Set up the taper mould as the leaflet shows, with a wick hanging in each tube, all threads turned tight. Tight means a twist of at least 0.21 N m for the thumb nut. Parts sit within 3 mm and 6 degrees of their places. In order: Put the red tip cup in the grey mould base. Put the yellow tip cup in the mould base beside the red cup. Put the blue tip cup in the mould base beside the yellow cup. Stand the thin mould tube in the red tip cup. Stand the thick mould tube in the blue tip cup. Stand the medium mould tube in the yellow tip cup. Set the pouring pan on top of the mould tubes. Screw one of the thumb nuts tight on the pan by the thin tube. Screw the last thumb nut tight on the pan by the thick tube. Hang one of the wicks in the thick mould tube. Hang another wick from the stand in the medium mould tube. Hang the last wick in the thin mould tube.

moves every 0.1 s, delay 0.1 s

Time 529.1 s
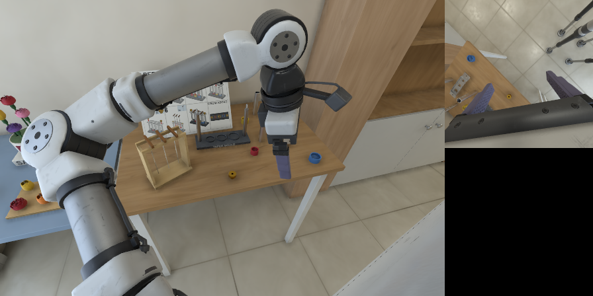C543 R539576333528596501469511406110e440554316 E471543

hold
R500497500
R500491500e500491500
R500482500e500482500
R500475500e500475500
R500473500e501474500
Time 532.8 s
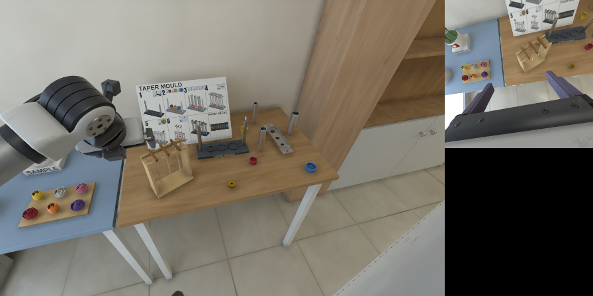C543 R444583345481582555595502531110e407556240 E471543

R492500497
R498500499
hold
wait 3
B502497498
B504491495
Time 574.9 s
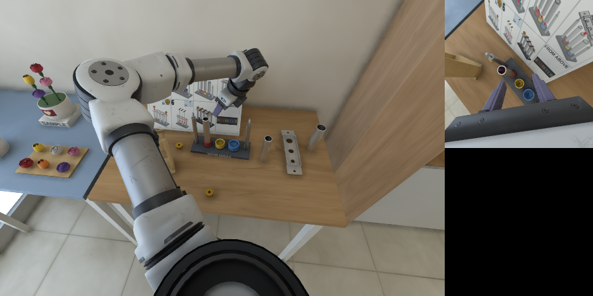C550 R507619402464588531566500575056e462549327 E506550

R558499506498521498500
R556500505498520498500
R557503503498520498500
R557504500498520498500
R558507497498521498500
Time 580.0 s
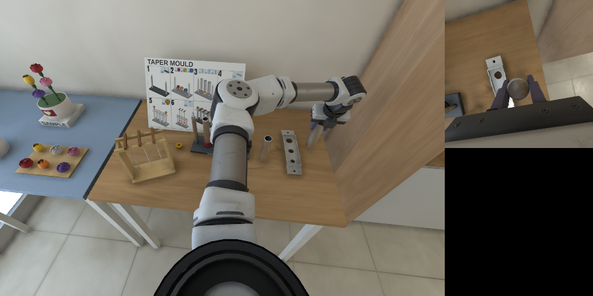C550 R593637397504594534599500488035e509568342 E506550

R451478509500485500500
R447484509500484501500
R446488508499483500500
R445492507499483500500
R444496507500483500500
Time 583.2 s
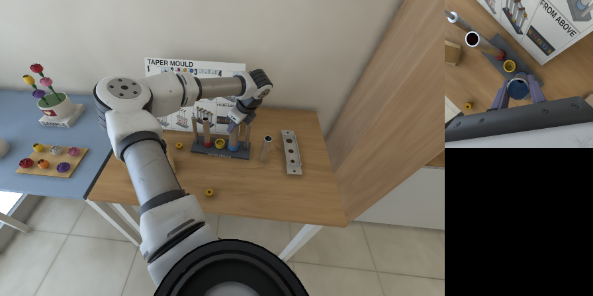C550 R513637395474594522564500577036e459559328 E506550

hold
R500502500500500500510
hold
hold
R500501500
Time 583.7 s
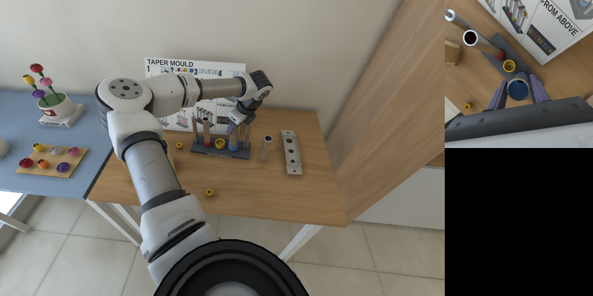C550 R513638395473594522564500577046e459559328 E506550

hold
hold
R500489500
R500478500
R502468500500501500500
R506466500500503500500
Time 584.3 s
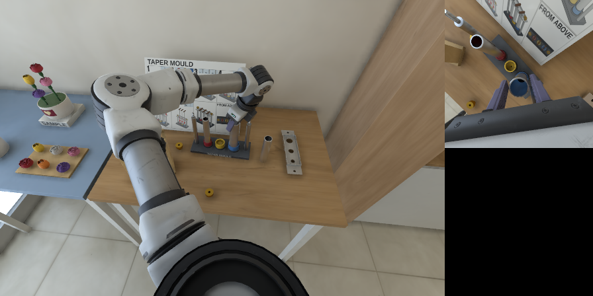C550 R513632395474594522564500577046e459557328 E506550

R515469498500509501500
R525476495501514501504
R532483489502518501500
R532489485502520501500
R529497482502520501500
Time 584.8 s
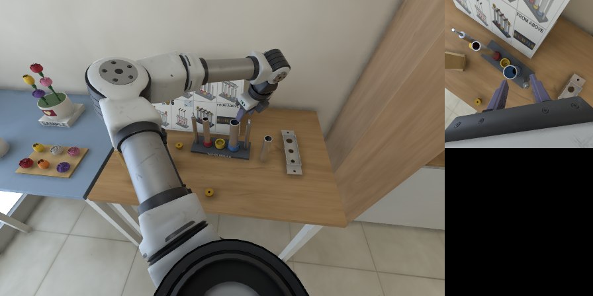C550 R523619392478593529579500562046e461550327 E506550

R525505481502520501500
R522512484502520501500
R522515488502520501500
R522518492502520500500
R522519494502520500500
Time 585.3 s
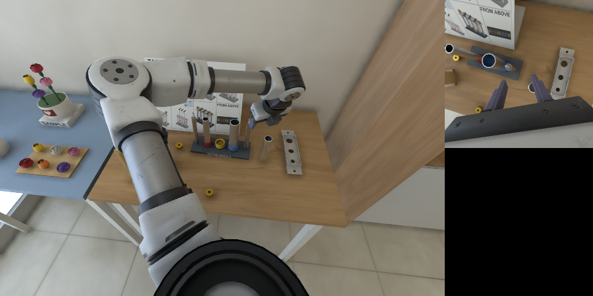C550 R536623384488591538595500530050e462550327 E506550

R520518496502517500500
R518516497501512500500
R511510498501506500500
R505504499
hold
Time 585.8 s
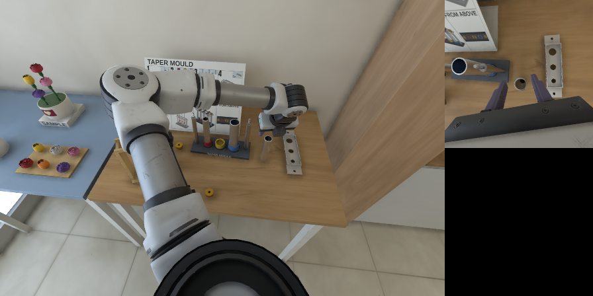C550 R544631383496590543600500509050e463554329 E506550

hold
hold
R499509500499500500500
R499518500
R500526500
R500527500
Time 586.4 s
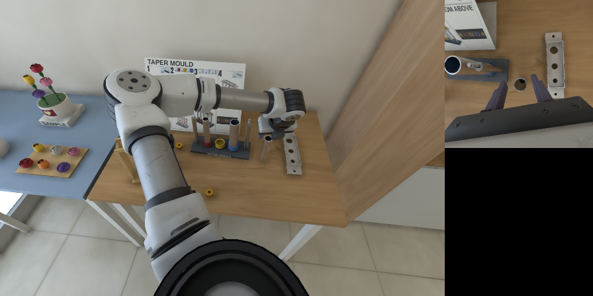C550 R544635383496591542600500509050e464556330 E506550

R500524500
R500518500
R500509500
hold
R500500500
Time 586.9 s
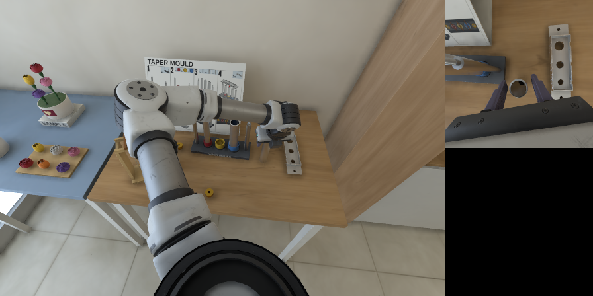C550 R544644383496591542600500509050e464562332 E506550

hold
hold
R500500500500500500476
hold
hold
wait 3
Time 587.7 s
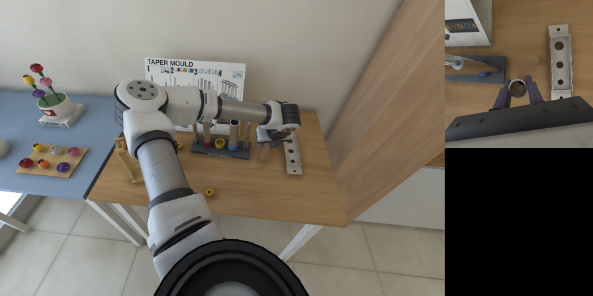C550 R544645383496591542600500509030e464562332 E506550

hold
R500500500500500500495
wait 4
R500492500
R497483500500499500500
R486477498500495500500
R474476496500489500500
R461476494500485500500
R453476493500482500500
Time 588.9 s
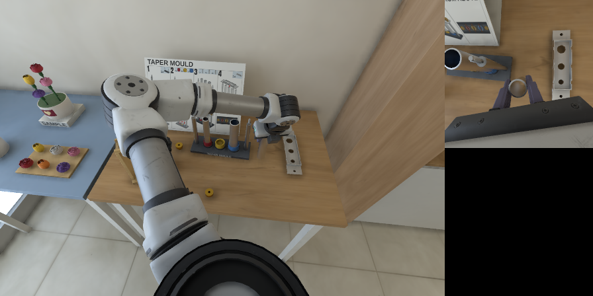C550 R539637382493591542599500516029e461557329 E506550

R449477494500481501500
R450479497500480501500
R449483503500481500500
R448487509500481500500
R453492519500481500500
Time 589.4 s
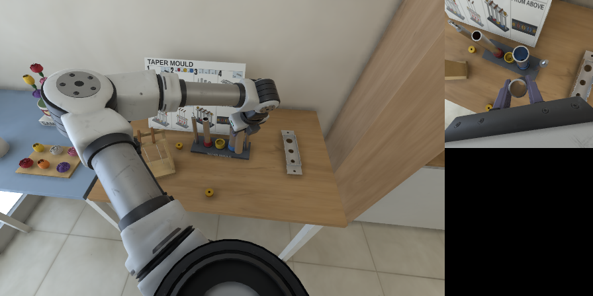C550 R511625380479591537587500550029e446549315 E506550

R463496528500481501500
R477503534500481501500
R490508535500483500500
R498513527500488500500
R501515516500494500500
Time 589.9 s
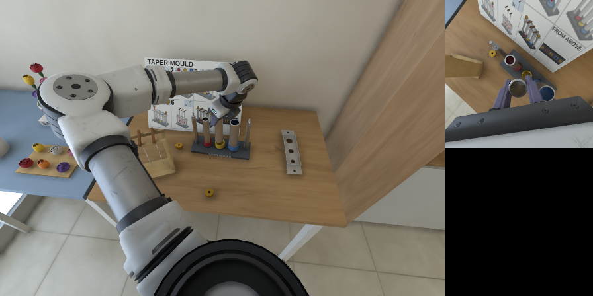C550 R498625393469591529569500573029e449551319 E506550

R502512506
hold
R500501500501500500500
R500500500
hold
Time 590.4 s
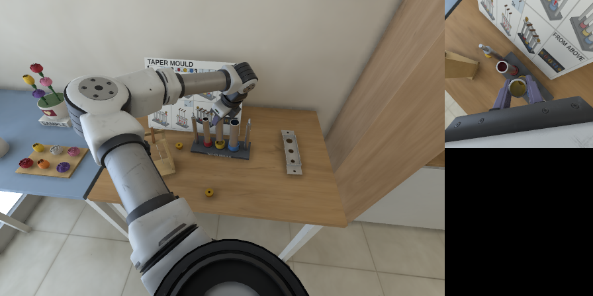C550 R498630398468591527564500576029e452555322 E506550

hold
R500506499499500500500
R500513499
R501516500
R501513500
R500510500
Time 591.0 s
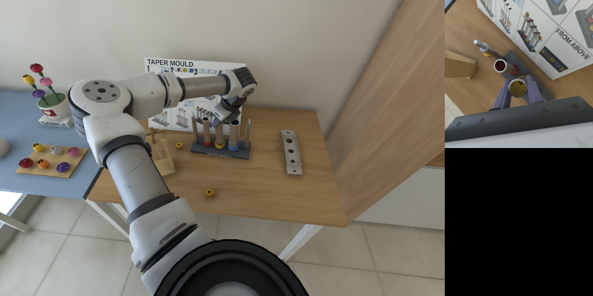C550 R498634397468591527564500577029e452557323 E506550

R500510500
hold
R500503500
hold
hold
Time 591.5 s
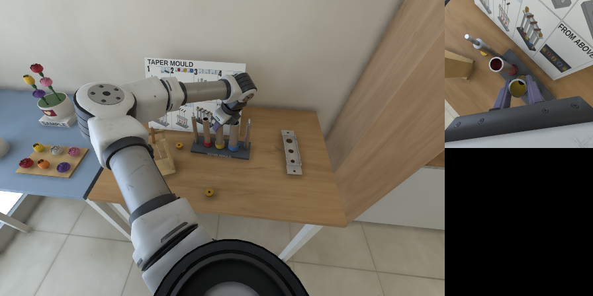C550 R498637398467591527564500577030e453559324 E506550

R500502500500500500510
hold
hold
hold
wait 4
R500489500500500500534
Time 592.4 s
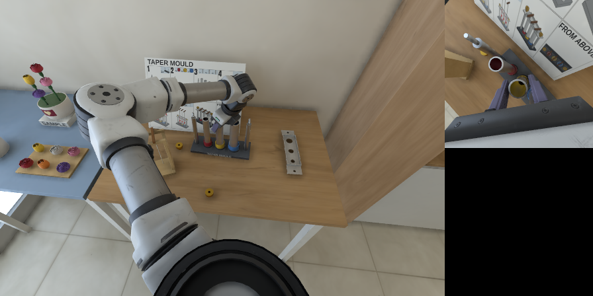C550 R498638398468591527564500577040e452559324 E506550

R500478500
R502468500500501500500
R507466499499502499500
R524469498497508497500
R540477495495513496500
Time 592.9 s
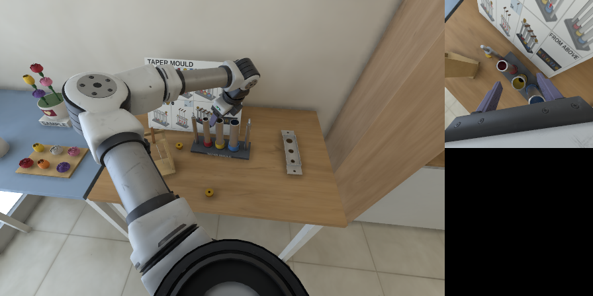C550 R500625397469591527566500575074e453553322 E506550

R552488490494517495500
R556496486494518495500
R555505481494519494500
R551511478493519495500
R547517480493518496500
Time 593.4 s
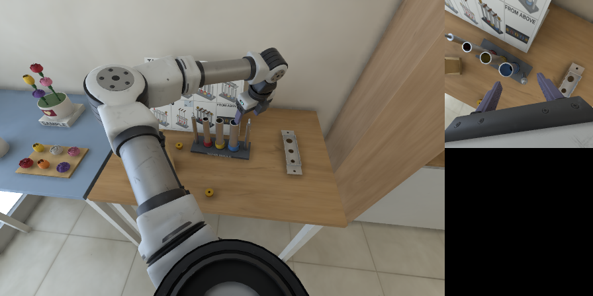C550 R526622391485596524585500552074e459553327 E506550

R546521484492518496500
R545525493492519496500
R545526501492519497500
R545526506492519498500
R545526508492518498500
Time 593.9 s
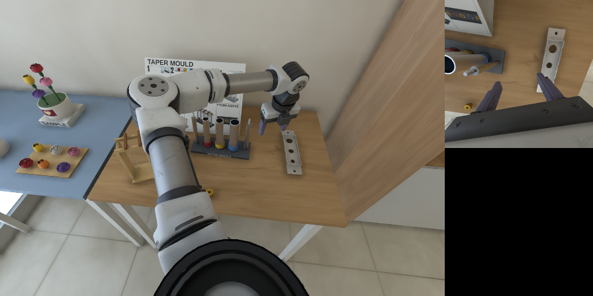C550 R550633386497599514598500522074e471562334 E506550

R544527509492518498500
R543526508492518499500
R540524507494514500500
R534520507497509500500
R520512505499504500500
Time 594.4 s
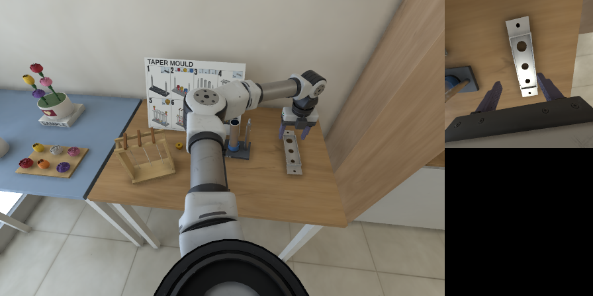C550 R571646390500600501600500493074e493573342 E506550

hold
hold
hold
R500500500
hold
hold
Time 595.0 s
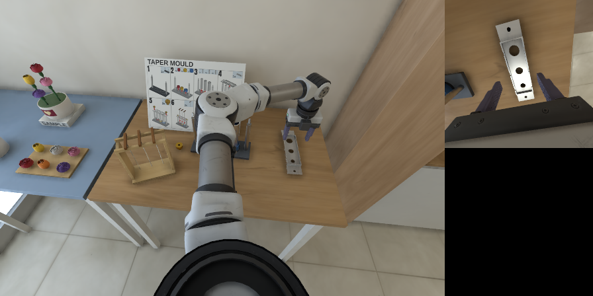C550 R574648391500600500600500491074e499576342 E506550

R500512500
R501524501
R501535501
R500537501500499499500
R499533500
R500524500
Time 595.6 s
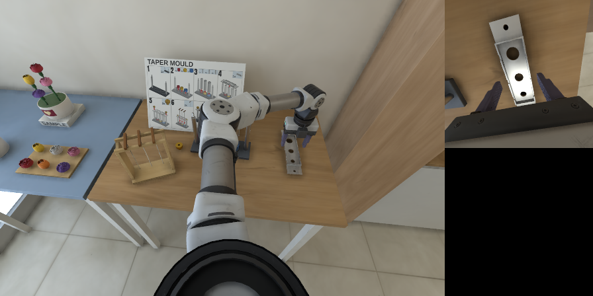C550 R574660392500600500600500491074e501582342 E506550

R501513500
hold
hold
hold
R500500500500500500474
hold
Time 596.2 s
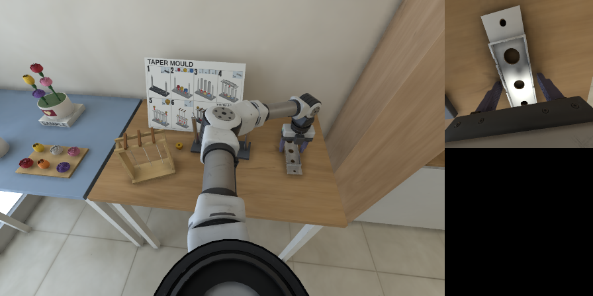C550 R574666392501600500600499492074e502586342 E506550

hold
hold
hold
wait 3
R499489500
R497477500
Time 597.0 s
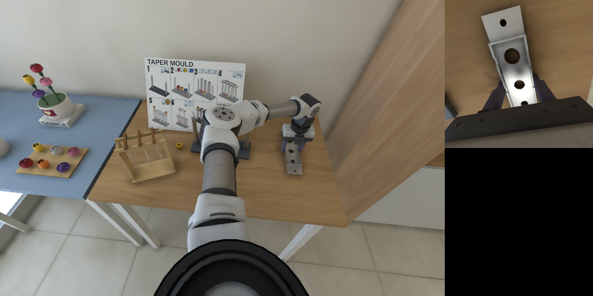C550 R574666392501600500600499492056e502586342 E506550

R489462500500501500500
R480454500
R470450501500502500500
R465452501500502500500
R463453501500502500500
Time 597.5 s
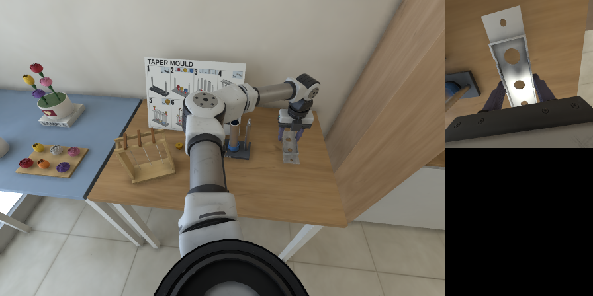C550 R565646392501600500599499490056e492575342 E506550

R464453500499502501500
R464452500499503501500
R463453500500502500500
R459458501500502500500
R454463502500502500500
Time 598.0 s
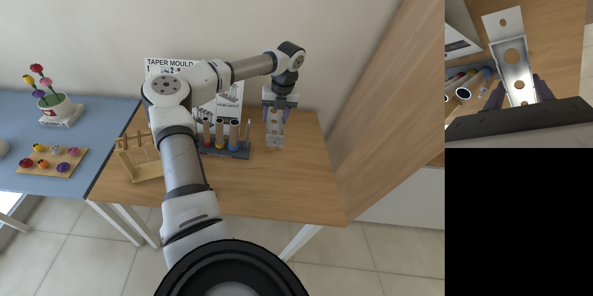C550 R547623392500600500599500486056e476562337 E506550

R449472503500503500500
R445481504
R443489506500502500500
R443496507500502500500
R444502507500502500500
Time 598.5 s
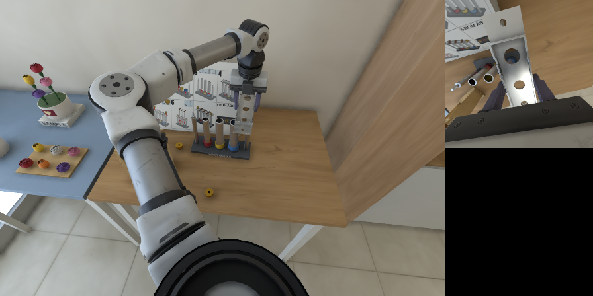C550 R520612394501600500598499482056e460556328 E506550

R449507507500502500500
R463511505
R478514503
R492510501
hold
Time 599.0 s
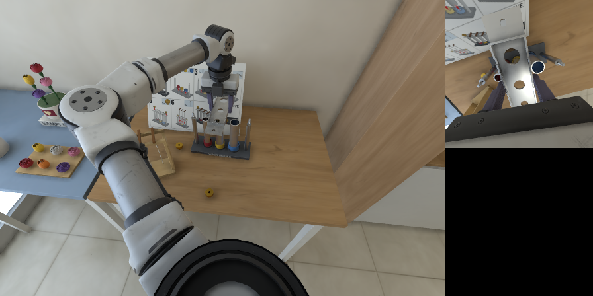C550 R501617396501600500598499480056e449559321 E506550

R500499500
hold
hold
R501500500500520500500
R501501500500540500500
R501502500501551500500
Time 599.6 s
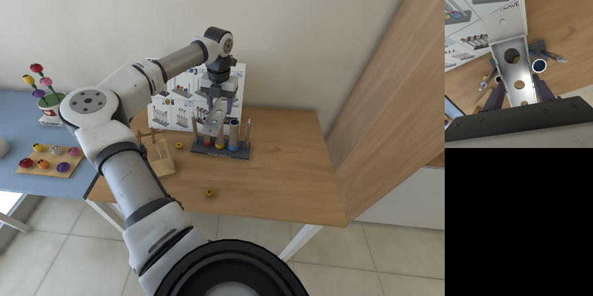C550 R501618396501600500589499455056e449560321 E506550

R500501500501550500500
R500501500500550500500
R501501500500550500500
R501502501500551500500
R500502500501549500500
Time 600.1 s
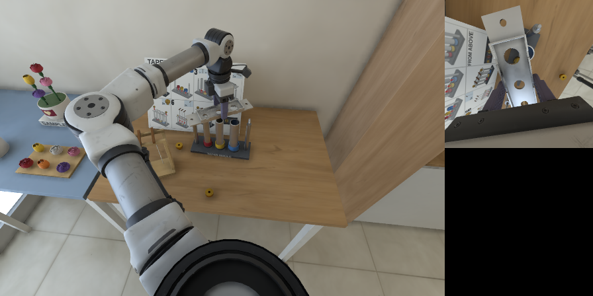C550 R501619396500600500531500405056e449563322 E506550

R500502500500537500500
R501502500500523500500
R501501500500510500500
hold
R499500500500501500500
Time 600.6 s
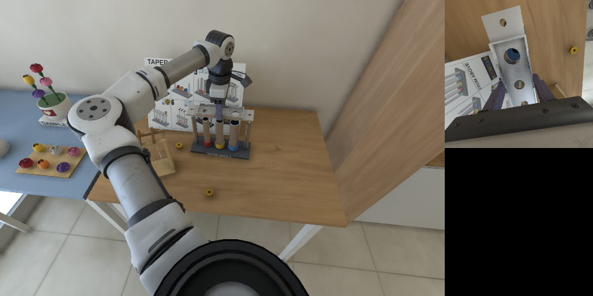C550 R501620396500600500484500401056e449564322 E506550

hold
R500500500
hold
R500501499
R500506499500499500500
R500510499
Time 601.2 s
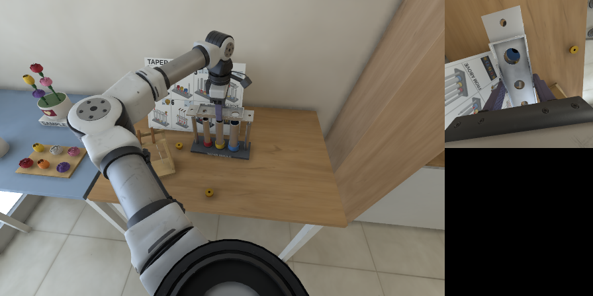C550 R501620396500600500484500401056e449565322 E506550

R501512500
R501511500
R502513500
R502516500
R503517500
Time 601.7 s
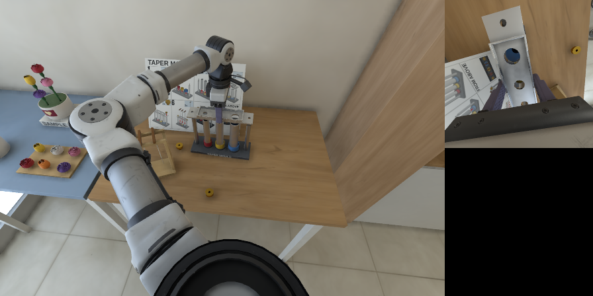C550 R501623397500600501484501401056e449566323 E506550

R501517500
R498516499
R498515498
R500514497
R501514499
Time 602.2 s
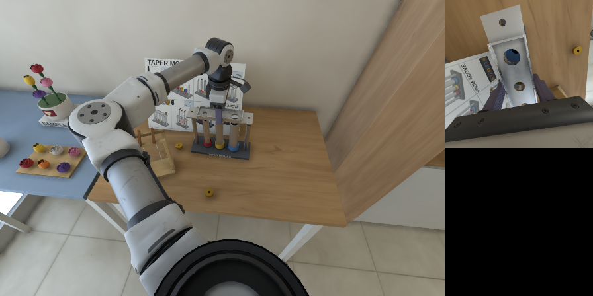C550 R501624397500600501484501401056e448567322 E506550

R502515502
R500515503
R498515503
R498516502
R499518501e499512501
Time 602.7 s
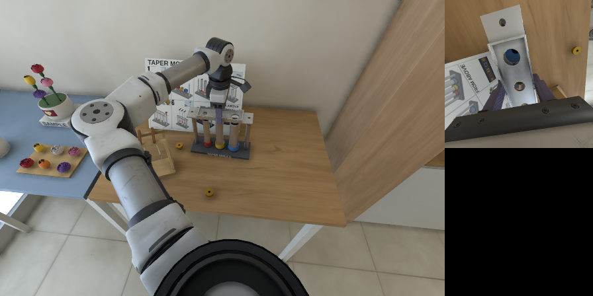C550 R501624397500600500484500401056e449567323 E506550

R500519500e499513501
R501518500e500509501
hold
hold
hold
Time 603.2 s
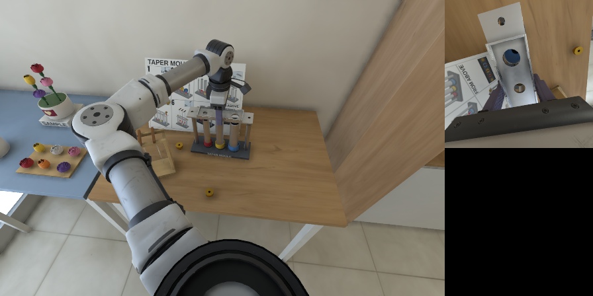C550 R501625397500600500484500401056e449569323 E506550

hold
R500508500
R500504500
R500503501499499500500
R501503502
R501503501
R502503499
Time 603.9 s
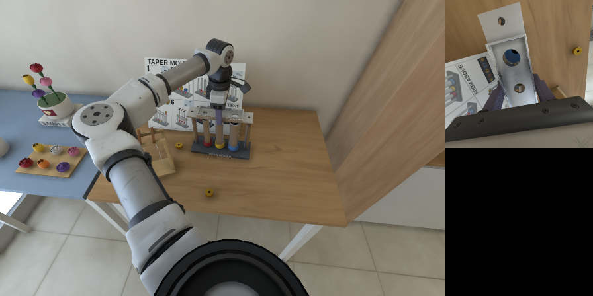C550 R501625396500600499485499401056e449568323 E506550

R501503498500501500500
R500503498500502500500
R498502500
R498499502500499500500
R499499502500499500500
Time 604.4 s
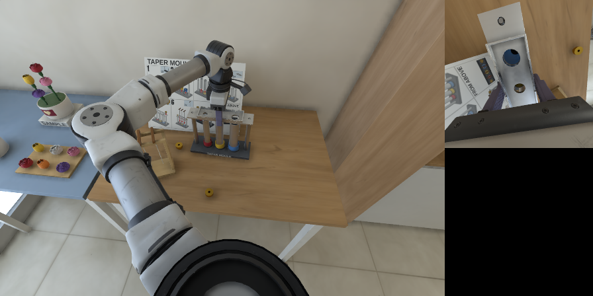C550 R501626396500600499483500401056e448568322 E506550

R499499502
R499499500
R499499499500498501500
hold
R499499500500500500500
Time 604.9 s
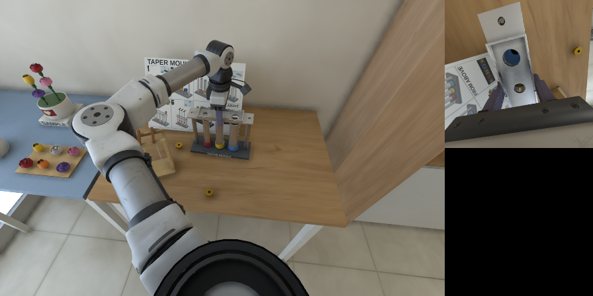C550 R502626396500600499484499401056e449568322 E506550

R499500501
R499501501
hold
hold
hold
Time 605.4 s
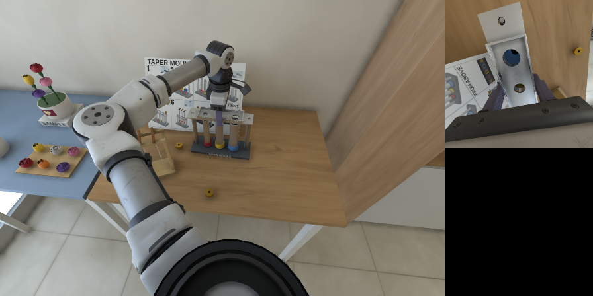C550 R502626396500600499484499401056e449569323 E506550

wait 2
R498505500
R497510500
R497510500
R497506501
R500503501
R502503502
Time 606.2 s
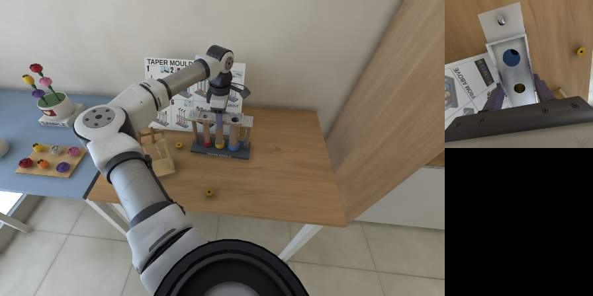C550 R501629396500600499484499401056e449570322 E506550

R500502503
R498501503
R497502500
R498503497
R500503497
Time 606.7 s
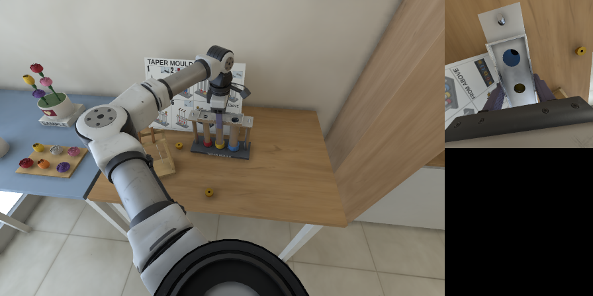C550 R501630396500600499483499401056e449570323 E506550

R501502498
R500505500
R499507501
R499508501
hold
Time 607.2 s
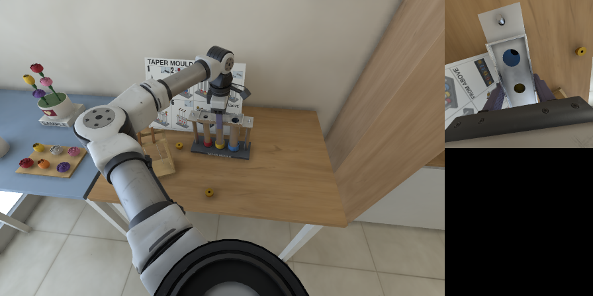C550 R502630396500600500483500401056e449570323 E506550

R499508501
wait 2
R499503500
R500499500
hold
R500500499
R498501500
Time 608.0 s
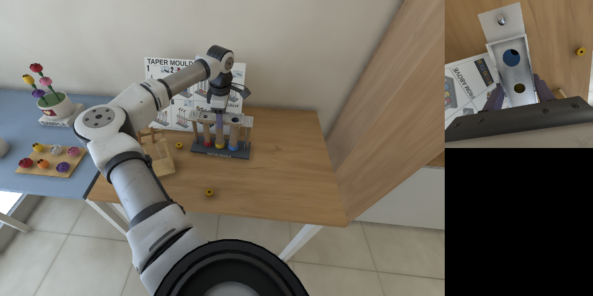C550 R502629396500600499484499401056e449570322 E506550

R496502502
R496501500
R498500499
R500501500
R502503502
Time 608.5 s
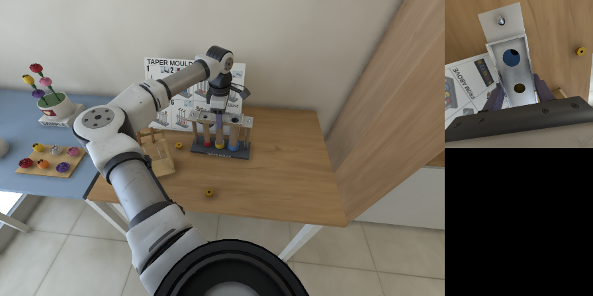C550 R501630396500600500483500401056e448570322 E506550

R501502503
R499502504
R499504502
R499507500
R499507499
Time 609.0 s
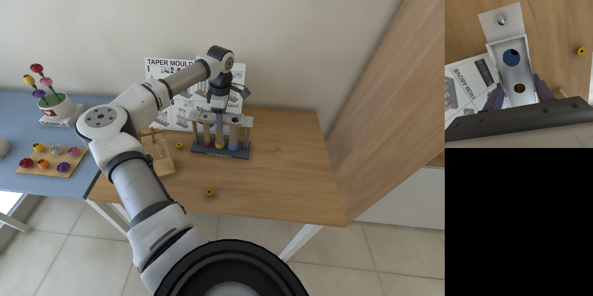C550 R502630396500600499483499401056e449570323 E506550

hold
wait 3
R499502500
R499499501
hold
R500500502
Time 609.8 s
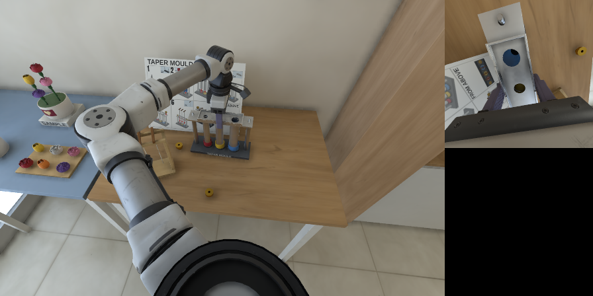C550 R502630396500600499483499401056e449570323 E506550

R500501499
R500502497
R501501498
R502500501
R499501502
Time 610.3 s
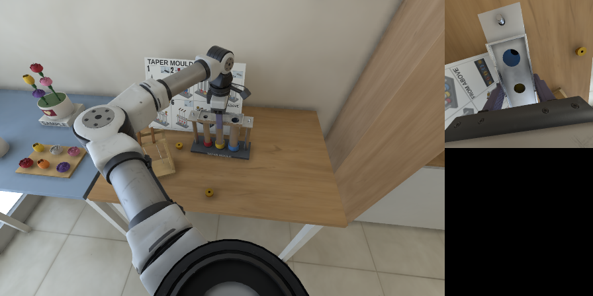C550 R502630396500600500483500401056e448570322 E506550

R496502502
R495501500
R496500498
R498502499
R499504501
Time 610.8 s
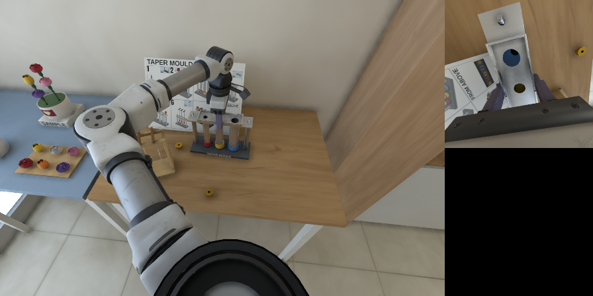C550 R501630396500600499483499401056e448570322 E506550

R500504501
R499502501
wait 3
R499503501500499500510
hold
hold
